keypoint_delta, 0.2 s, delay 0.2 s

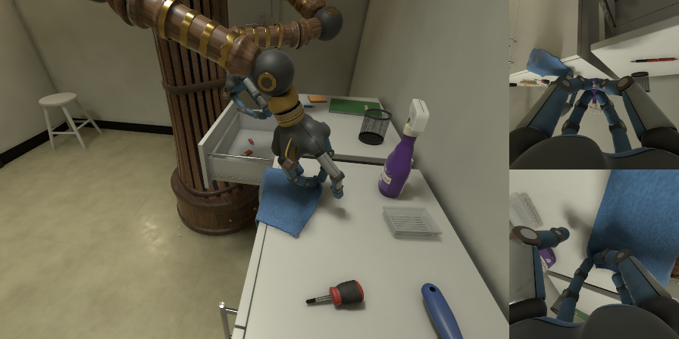R 151 382 481, 42 91 0, -44 20 88, 125, tips 0 -72 179, 8 3 174, 0 72 179, -12 -3 176. L 38 310 742, 59 64 -49, 10 54 83, 13, tips 0 17 179, 17 0 179, 0 -16 179, -16 0 179. Camera 1223, 0 59 81, 100 1 0

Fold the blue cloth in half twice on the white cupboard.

R537501533506499500496502505i485497490m500500500r516503490 L500500500500502504499497496t500500500i500500500m500500500r500500500
